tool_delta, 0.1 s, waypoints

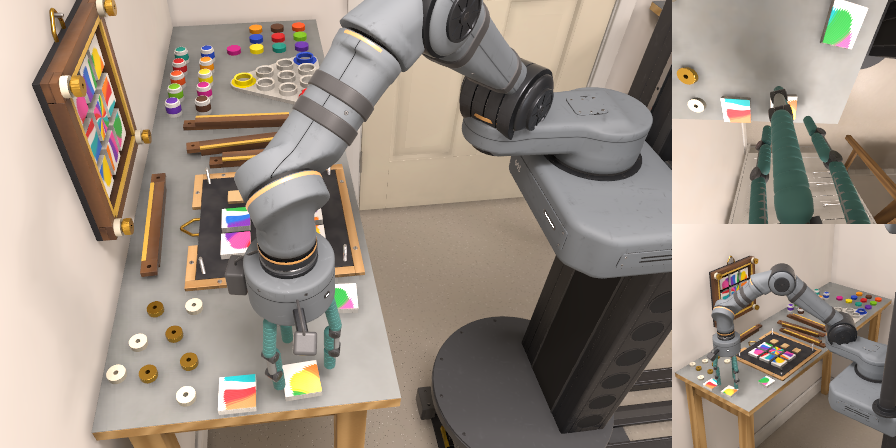R -50 646 420, 1 100 1, 57 -1 82, 67. Camera 700, 0 69 72, 100 0 0

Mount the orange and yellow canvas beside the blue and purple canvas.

R495491515501500500500
